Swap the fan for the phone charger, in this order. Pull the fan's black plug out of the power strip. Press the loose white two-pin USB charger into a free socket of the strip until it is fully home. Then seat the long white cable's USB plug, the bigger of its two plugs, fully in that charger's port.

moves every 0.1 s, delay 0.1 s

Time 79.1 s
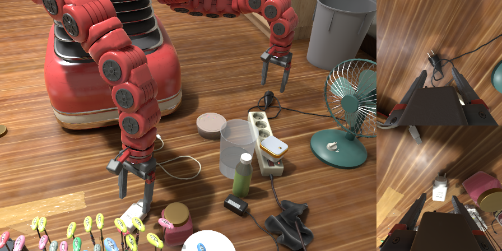C540 R469662365487597480584500445066e454557399 L578656489502600503578500437065e536589515

L494484491492500507500
hold
L499496498
hold
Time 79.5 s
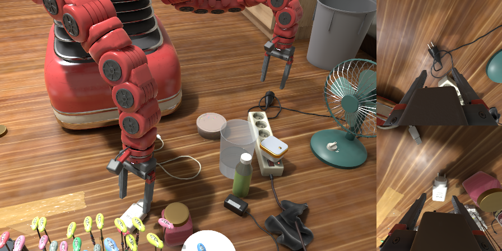C540 R469662365487597480584500445066e454557399 L576652486494600494578501437065e539586518

hold
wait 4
L500498501
hold
hold
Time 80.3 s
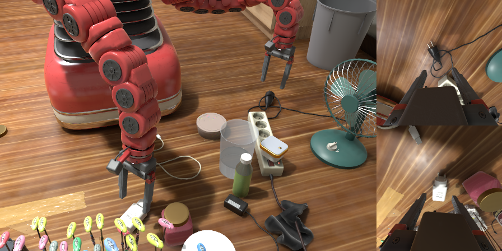C540 R469662365487597480583500445066e454557399 L576651486494600494578501437065e539586517

hold
R500508499
R500518498501501499497
R500525498
R500527500
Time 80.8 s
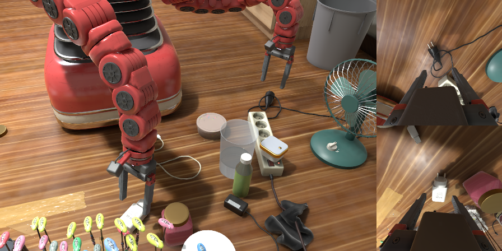C540 R469665365487597480583500445066e453560399 L576651486494600494578501437065e539585518

R500522499
R498520501
R499511499
R499506501500500499460
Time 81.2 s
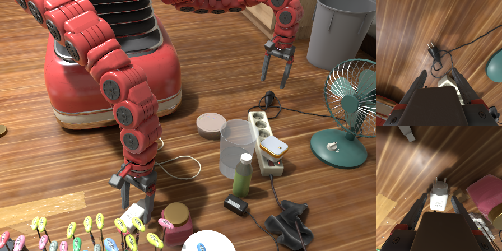C540 R469673364487597481583500444063e451571400 L576651486494600494578501437065e539585518

R500501500499500499460
R500499499500500500460
R500499500500500500490
R500499500500500500490
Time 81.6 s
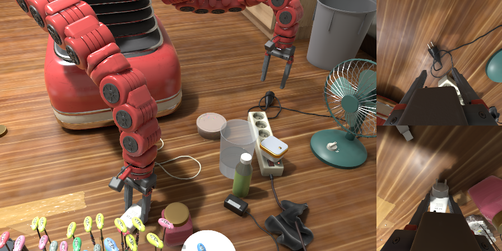C540 R469675365488597481583500444043e451573401 L576651486494600494578501437065e539585518

R500499500500500500490
hold
hold
R500498500
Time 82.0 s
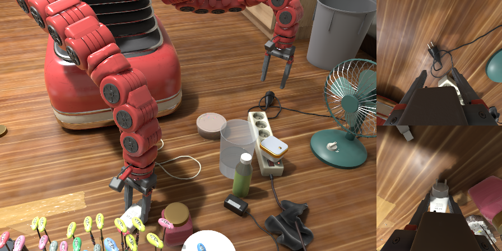C540 R469675365487597481583500444043e451573401 L576651486494600494578501437065e539585518

R500493501499502499500
R499488501499506499500
R497487503499517498500
R495490506499528497500
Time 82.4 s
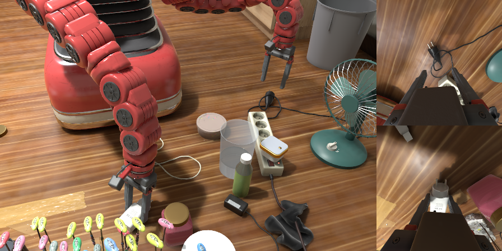C540 R469673364487597481582499442043e451571400 L576651486494600494578501437065e539585518

R494492507498538495500
R494493508498543495500
R494494509498546495500
R494495510499546495500
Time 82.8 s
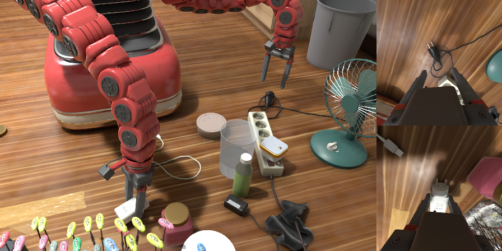C540 R467671367485598484554495416043e451567399 L576651486494600494578501437065e539585518

R494495509499546495500
R494496510500546495500
R494497510501546495500
R495498510502546495500e489499493
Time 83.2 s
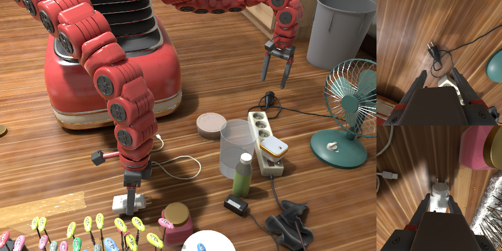C540 R465669370485598491503492400043e450565398 L576651486494600494578501437065e539585518

R495499510502546495500e488501491
R495499510502546496500
R495500510503546497500
R495500510504546497500
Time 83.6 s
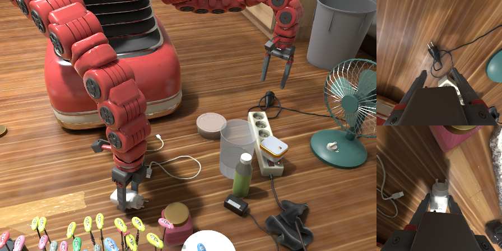C540 R464669373488599501450495413043e447564395 L576651486494600494578501437065e539585518

R496500509505546497500
R496500508505546498500
R498501506505546498500
R499502504505546499500
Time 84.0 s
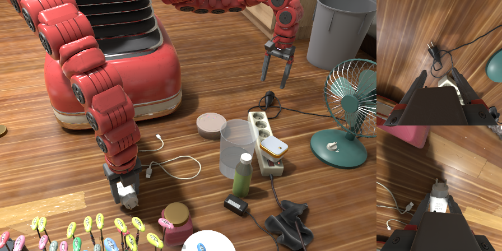C540 R462670376494599511413500451043e443563392 L576651486494600494578501437065e539585517

R500503503505546500500
R501504503505546501500
R501504502505544501500
R501504502504539500500
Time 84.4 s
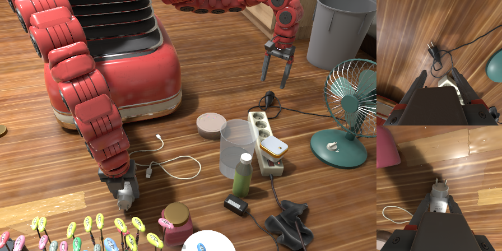C540 R462671378502598518400502504043e441564389 L576651486494600494578501437065e539585517

R501504501503529500500
R501504501502518500500
R501505499501509500500
R500506499
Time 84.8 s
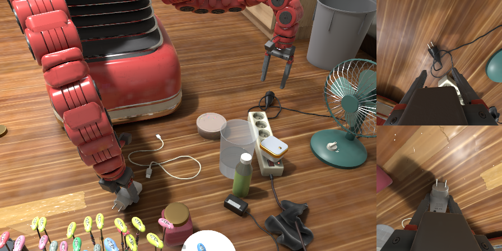C540 R462673378509598520409500541043e439565388 L576651486494600494578501437065e539585517

R500505500
R499503501500500500519
hold
hold
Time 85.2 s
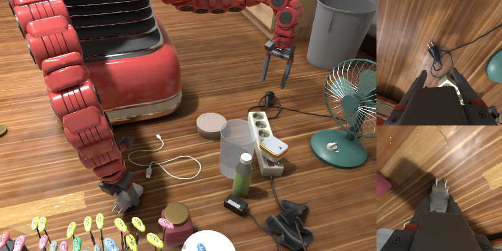C540 R462675378510597520410500544045e438568388 L576651486494600494578501437065e539585517

hold
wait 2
R500497500
R500489500
R500478500
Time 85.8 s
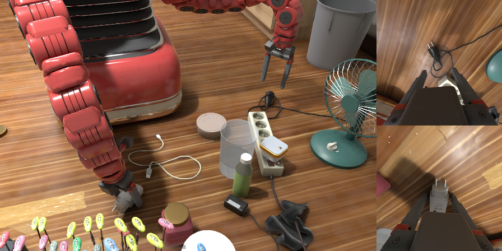C540 R462675378510597520410500544062e438568388 L576651486494600494578501437065e539585517

R498470498499497498500
R495467495498492497500e494465494
R489474496496482494500e483474495
R485481493494473490500
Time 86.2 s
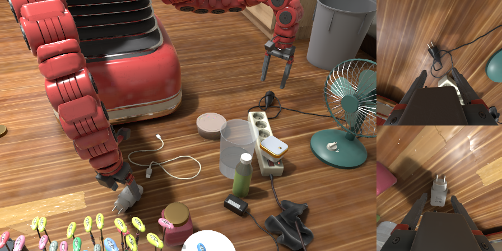C540 R462667378511598519409502541062e439558386 L576651486494600494578501437065e539585517

R482489494493465487500
R480490491492462486500 L500498500
R480491490491461486500e454505502
R479492491491461485500e448507504
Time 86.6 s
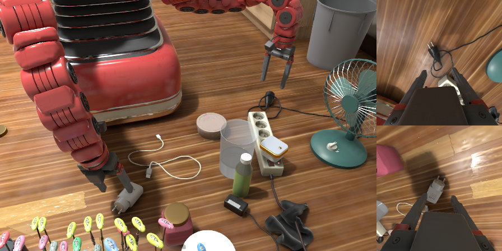C540 R456662375516597517401516506062e429553385 L576651486494600494578501437065e540586518

R479493491491461485500e449513503
R478493491491461485500e450513503
R477494490489461487500e453513506
R474494488486461488500e459509505
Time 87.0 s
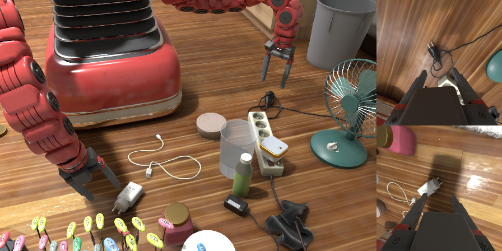C540 R449660372525595516413530460062e412556386 L576651486494600494578501437065e540585518

R473494486483462489500e465500505
R472496488482462490500e469497504
R471497487481463490500e471496501
R471497486481463490500e469500500
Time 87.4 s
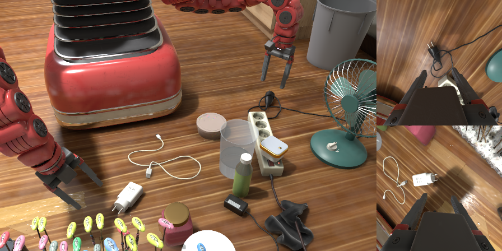C540 R442658368531594513440530426062e400557388 L576651486494600494578501437065e540585517

R472497485481463490500e465504503
R473496486481464490500
R477497488484469492500
R482498492488476494500
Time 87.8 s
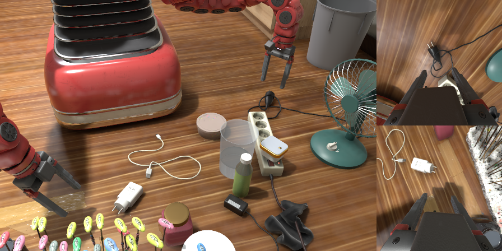C540 R431657363539592507486513402062e388558388 L576651486494600494578501437065e539585517

R489498494492486496500
R494498497496493498500
hold
hold
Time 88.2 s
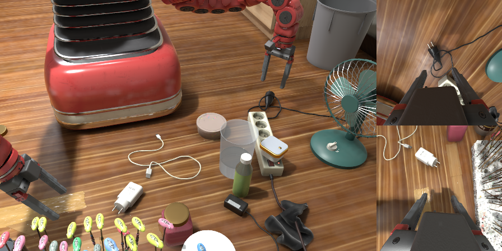C540 R426657360543590506508502400062e381562390 L576651486494600494578501437065e539585517

hold
hold
hold
R501500501
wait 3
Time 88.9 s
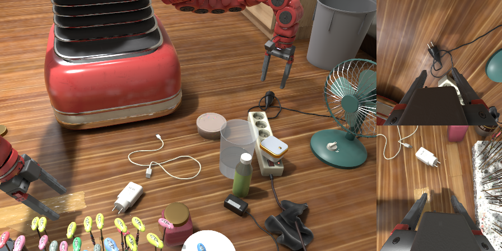C540 R426657360543590506509502400062e381562390 L576651486494600494578501437065e539585517

hold
R500496500 L500496500
R500490500e500491499 L500491500e500491500
R500483500e500484499 L500483500e499483500
R500475500e500476499 L500475500e499475500
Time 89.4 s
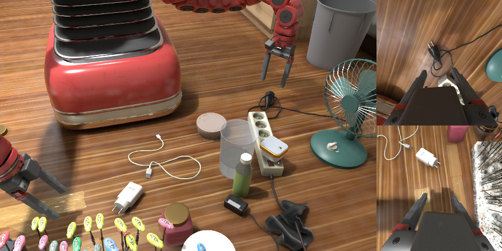C540 R426656360543590506509502400062e381561390 L576650486494600494578501437065e540585518

R500469500e500471500 L500469500e500471500
R500465500e500467500 L500465500e501469501
R500467500e500469500 L500467500e501470501
R500470501e500472500 L500470500e500473501
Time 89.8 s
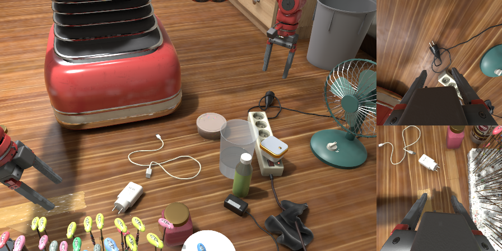C540 R426645360543590506508502400062e381551390 L576639486494600494578500437065e540576518

R500474501e500475500 L500474500e500475500
R500473500e500476500 L500474500e500475500
R500475500e500477500 L500475501e500475500
R499474500e500476500 L500474500e500475500
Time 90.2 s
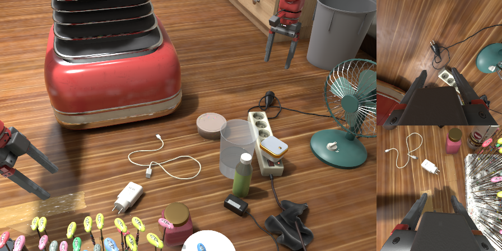C540 R427636360543590506509502400062e381542390 L576630486494600494578500437065e540567518

R499476500e500477499 L500476500e499477500
R500476500e500477499 L500476500e499477500
R500475500e500477499 L500475501e499476500
R500473500e500475500 L500473500e500473500
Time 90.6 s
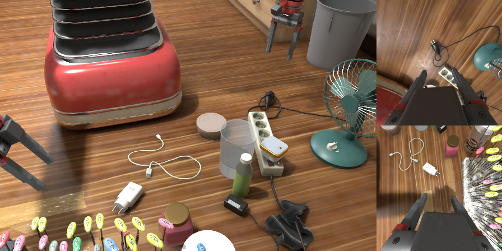C540 R426628360543590506509502400062e381534390 L576622486494600494578500437065e540558518

R500473500e500475500 L500473500e500474500
R500476501e500477499 L500476500e499476500
R500481501e501481498 L499481500e498479499
Le498486499
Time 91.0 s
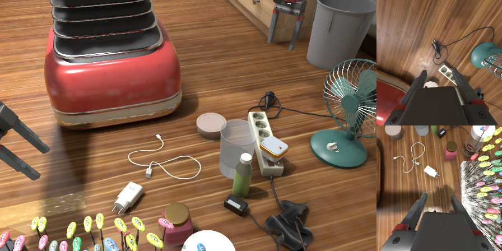C540 R426620360543590506509502400062e381526390 L576614486494600494578500437065e540550518

L500495500
R500498500 L500498500
hold
hold
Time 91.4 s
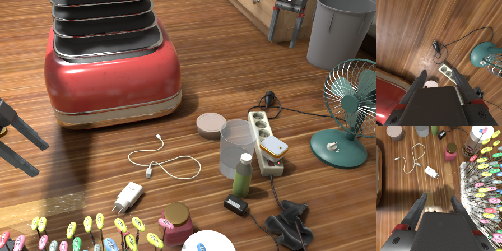C540 R426618360543590506509502400062e382523390 L576612486494600494578501437065e539546517

hold
L493500491499500500500e498499499
L485501481499499500500e495498497
L473502466498499501500e493502491
L464503456498498502500e491507485
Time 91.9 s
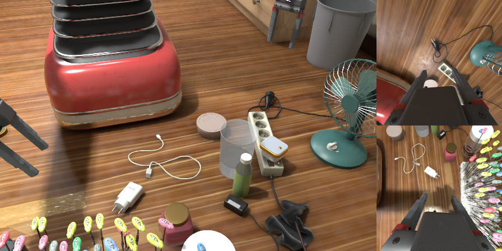C540 R426618360543590506509502400062e382523390 L574612483495600493578500437065e539546517

L458504448497498503500e491506481
L456504445496499503500e492507478
L456504445496498503500e492507476
L455505444496498503500e493506473
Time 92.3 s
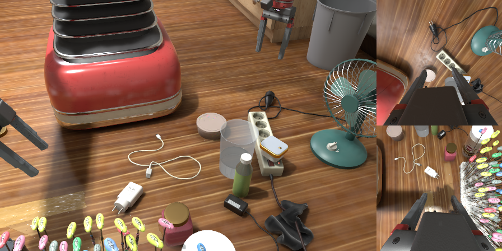C540 R426618360543590506509502400062e382522390 L562614467493599491579500439065e536548511

L455505444496498502500e493506470
L455506445497499502500
L454508447496499502500
L454510448496498503500
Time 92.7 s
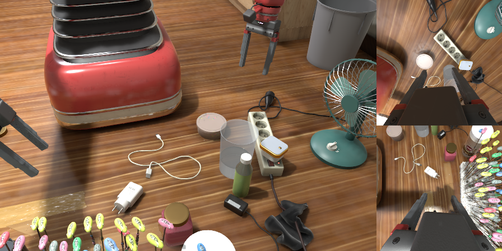C540 R426618360543590506509502400062e382522390 L547616448490599487580500440065e533550502

L452513450496497503500
L451515452495497503500
L449518454495497503500
L449520456494497503500
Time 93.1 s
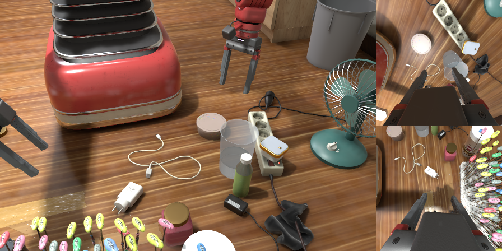C540 R426618360543590506509502400062e382522390 L534620432488598483582500442065e528557490

L448522457495497503500
L448524459494497503500
L448525459494496503500
L449525460494496503500
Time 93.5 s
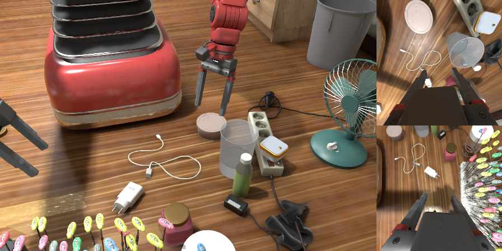C540 R426618360543590506509502400062e382522390 L514629415485596477584500445065e518565480

L448526461494496503500e469519476
L448528462494497504500
L449531464493497504500
L449532465492497504500
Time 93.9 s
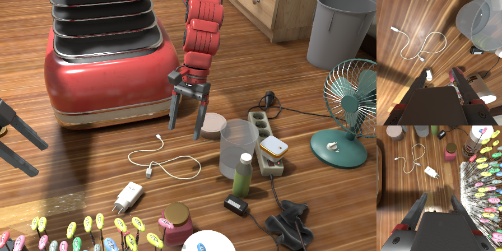C540 R426618360543590506509502400062e382522390 L497638401482594470586500449065e508571471

L450534467490496504500
L450536469490496505500
L450538471489496505500
L452538473490496505500
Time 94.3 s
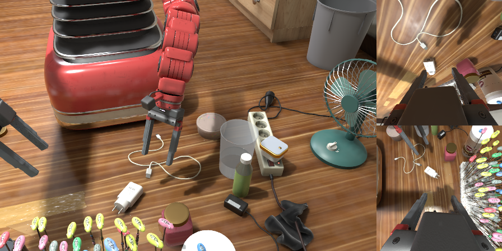C540 R426618360543590506509502400062e382522390 L480650389479590461588500453065e495578464

L460532479491497503500
L470523483492498502500
L483513491
L493505495
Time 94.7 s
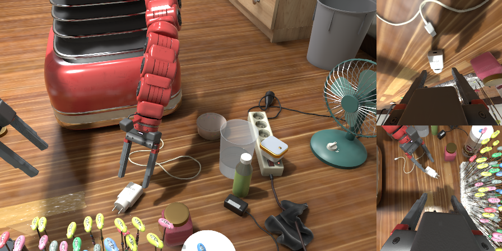C540 R426618360543590506509502400062e382522390 L465662381476584452590500455065e484583459

L499501498499499500500
hold
L501498499
hold
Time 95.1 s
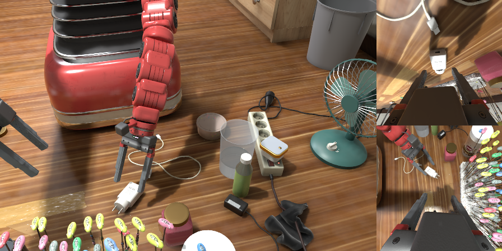C540 R426618360543590506509502400062e382522390 L463664380476583450590500456065e482583458

hold
L499507496
L498515494
L497520493
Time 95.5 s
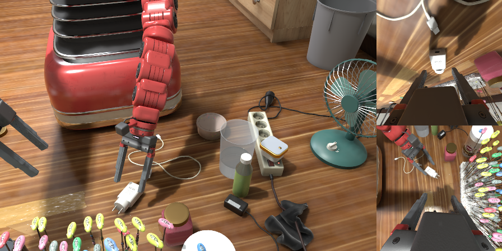C540 R426618360543590506509502400062e382522390 L463664380476583450590500456065e482583458

L498523497
L499520498
L499518499500500501500
L501512500
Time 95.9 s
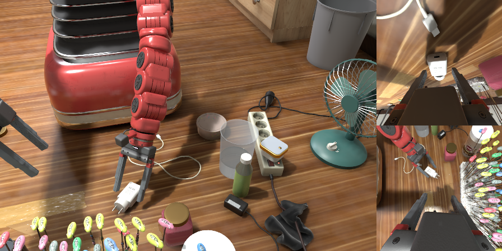C540 R426618360543590506509502400062e382522390 L462672377476583449590500456065e480583450

L500505500500500500460
L500501501500500499460
L500498500500500499460
L500498500500500500460
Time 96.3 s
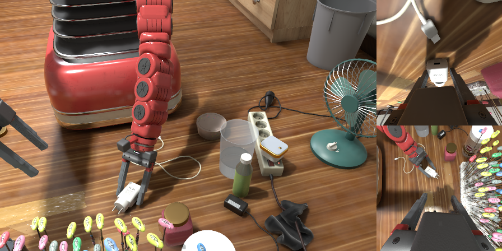C540 R426618360543590506509502400062e381522390 L463675377476583449590500457048e480581446

L500498500500500500490
L500498500500500500490
L500498500500500500490
hold
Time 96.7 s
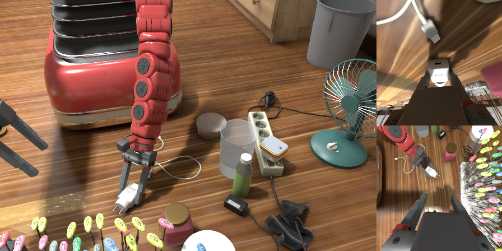C540 R426618360543590506509502400062e382522390 L463675377476583449590500457043e480581446

hold
hold
L500497500
L502490500
L504480501
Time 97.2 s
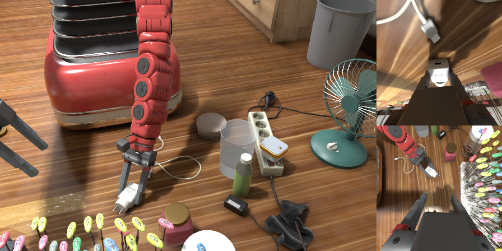C540 R426618360543590506509502400062e382522390 L463675377476583449590500457043e480581446

L510473507500504497500
L518471518500509492500e521504538
L530474531500515486500e529501543
L538478542499521481500e535498546
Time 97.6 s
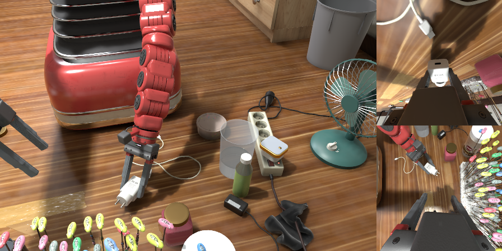C540 R426618360543590506509502400062e381522390 L466668379477584451589497454043e482583455

L544482549499524477500e537495547
L547485553500526476500
L548486552500527475500
L549487551501528475500
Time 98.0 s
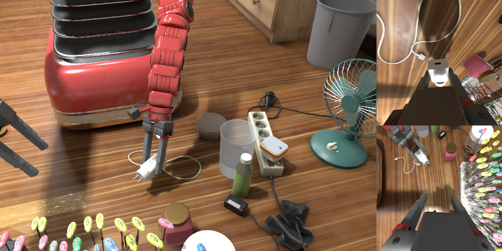C540 R426618360543590506509502400062e382522390 L479661394486588455571477433043e494582471

L549487548501530474500
L549488546501531474500e542475531
L549489545501532474500
L550489543501532474500
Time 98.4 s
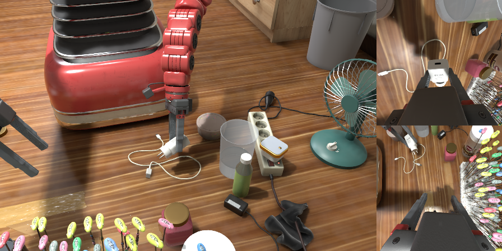C540 R426618360543590506509502400062e382522390 L495656411499591459536462415043e507576484

L550489541501533474500
L551489539501532474500e526474531
L554490533500530472500e515485536
L556491527499526470500e505496538
